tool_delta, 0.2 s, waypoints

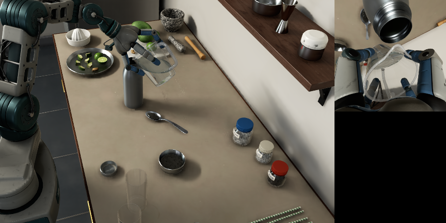R -30 733 1095, 77 63 -1, 57 -70 43, 103, tips 0 -66 157, 59 0 157, 0 57 156, -59 0 158. Camera 990, 3 67 74, 100 -4 0

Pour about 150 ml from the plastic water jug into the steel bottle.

R500501497496496498485t500540492i448500483m500451483r553500482
